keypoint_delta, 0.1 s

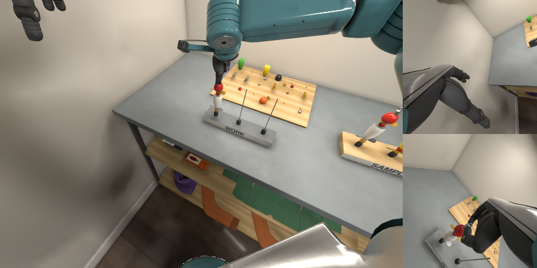R 60 302 468, 2 100 5, 28 -5 96, 2, tips 18 34 107, 18 56 108, 7 45 63. L -224 80 290, -14 99 -1, 27 2 -96, 96, tips 15 12 123, 21 -106 124, 4 -106 125. Base. Head -19 50. Camera 1325, 0 77 64, 100 0 0

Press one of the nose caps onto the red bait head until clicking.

R500505500501500504499500496t500505497i501494496m500500500 E501500
